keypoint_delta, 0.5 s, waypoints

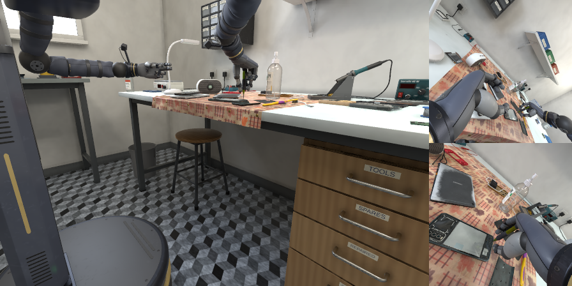R 114 40 884, 9 99 13, 70 -15 70, 23, tips 15 28 125, 23 66 126, 6 66 126, -10 40 66, -21 39 60. L -229 -49 1072, 85 0 -53, -53 0 -85, 35, tips 15 -22 124, 24 -72 125, 6 -72 125, -10 -40 66, -22 -39 59. Base. Camera 856, 0 29 96, 100 0 0

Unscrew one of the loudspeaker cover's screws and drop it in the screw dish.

R491507515506499505522501446t500500500i500500500m500500500r500500499l499501499 L501501501503499503498499495t500499500i500500500m500500500r500500500l500500499 B500500500
